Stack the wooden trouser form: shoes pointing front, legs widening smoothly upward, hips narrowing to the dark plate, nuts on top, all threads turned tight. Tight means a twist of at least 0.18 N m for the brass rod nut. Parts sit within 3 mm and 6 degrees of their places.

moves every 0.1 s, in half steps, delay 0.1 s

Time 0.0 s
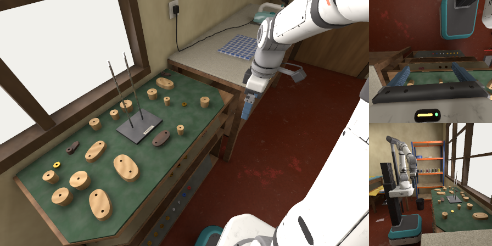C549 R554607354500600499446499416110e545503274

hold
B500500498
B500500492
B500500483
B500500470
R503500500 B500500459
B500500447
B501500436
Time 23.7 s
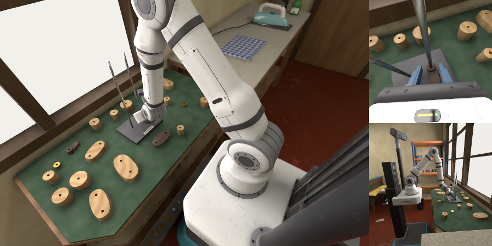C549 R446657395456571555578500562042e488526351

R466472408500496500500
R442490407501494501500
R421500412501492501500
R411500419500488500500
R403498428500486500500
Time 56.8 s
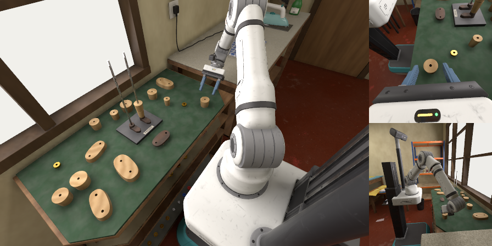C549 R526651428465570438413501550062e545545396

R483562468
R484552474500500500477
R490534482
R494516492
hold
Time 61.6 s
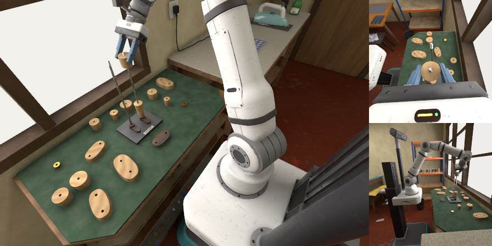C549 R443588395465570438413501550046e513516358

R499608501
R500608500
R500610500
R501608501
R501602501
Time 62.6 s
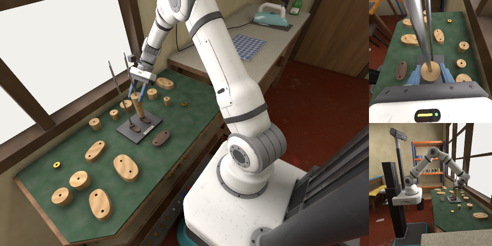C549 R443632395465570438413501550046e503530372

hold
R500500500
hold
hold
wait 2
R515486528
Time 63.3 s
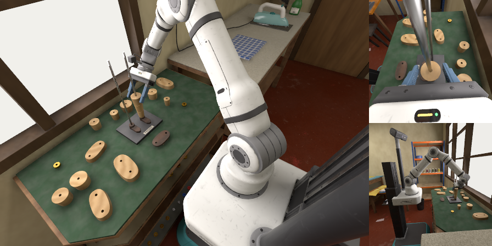C549 R443633395465570438413501550061e503531372

R532474557500500500507
R540480584
R536498591
R523526595
R514544596
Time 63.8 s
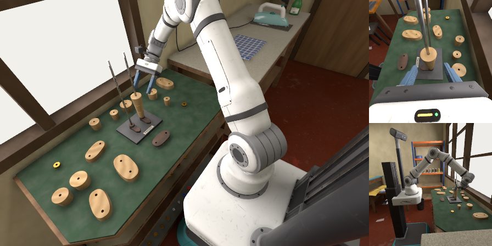C549 R449629409465570438413500550068e507535379

R509556596
R507558595
R509560596
R509558593
R508552582
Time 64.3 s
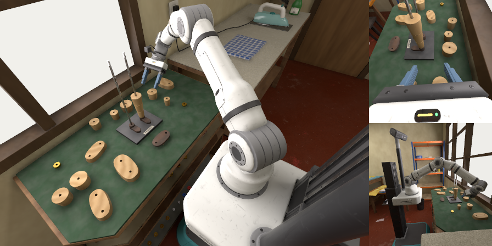C549 R452642433465570438413501550068e507557395

R506540563
R503522535
R500508514
hold
hold
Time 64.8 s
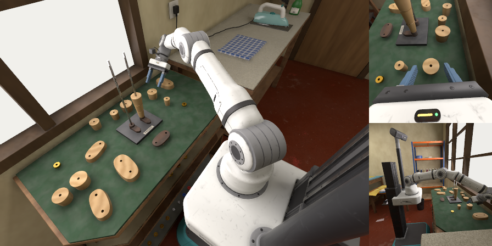C549 R453651447465570438413501550068e507577402

hold
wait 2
R500498500
R499498501
hold
hold
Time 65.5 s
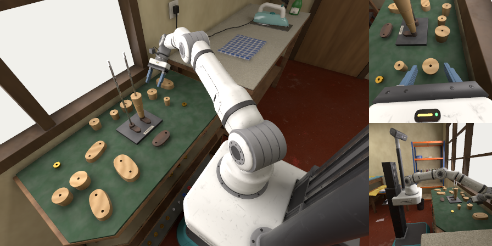C549 R453650447465570438413500550068e507577402

hold
R494524486
R486550474
R483562468
R486554474501500499478
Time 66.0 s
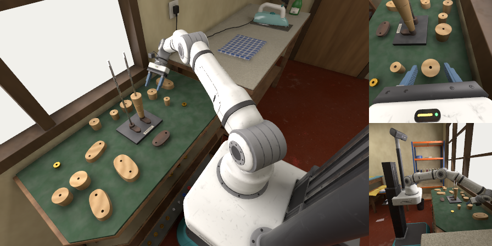C549 R451657444465570438413501550068e506577402

R491534483
R494516492
R499504499
hold
hold
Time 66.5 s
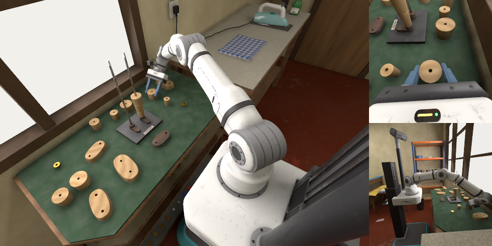C549 R450663441465571439413501550054e504578401

hold
R501500499500500500492
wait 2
R500500500
hold
R500482500
R500452497
R500420492
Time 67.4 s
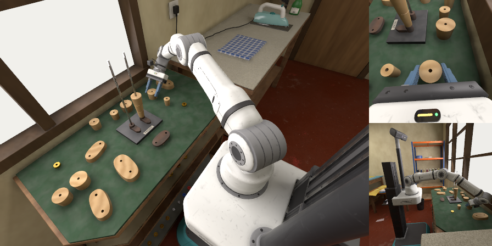C549 R450662440465571438413501550053e504578401

R502404483
R502396474
R502394466
R502392463
R502392460
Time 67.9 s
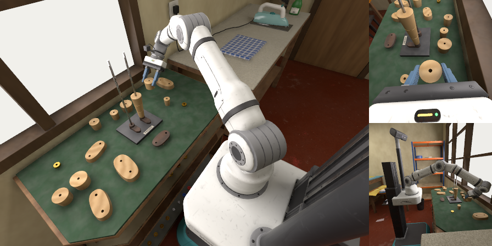C549 R450639436465571439414501550053e506558395

R502392460
R502394460
R503394462
R503394462
R502392460
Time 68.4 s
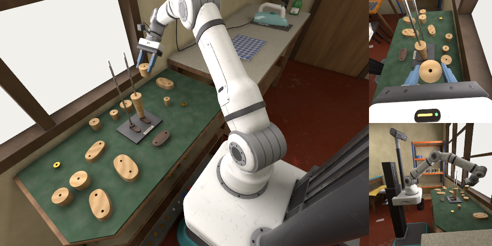C549 R450613426465571439414501550053e509539384

R500394459
R499394460
R497396456
R494400451
R488404442
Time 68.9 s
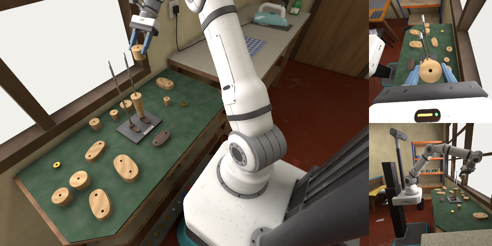C549 R450586416465571439414501550053e513525371

R481414436
R471428426
R469456427
R473490441
R483510465
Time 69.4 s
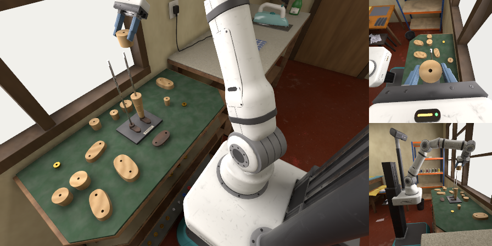C549 R445567400465571439413501550053e515515358

R492508485
hold
hold
hold
hold
hold
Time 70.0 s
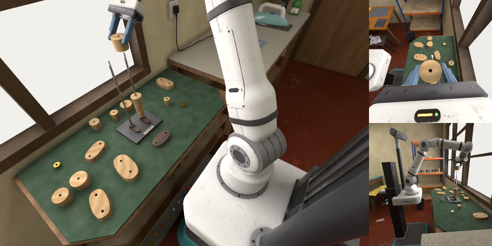C549 R443568395465571439413501550053e515514355

R501500501
R501502501
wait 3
R500508500
R500520500
R500530500
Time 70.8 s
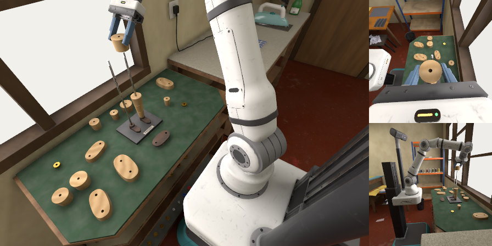C549 R443569395465571439413501550053e515514355

R500534500
R500550500
R501570499
R500592500
R500602500
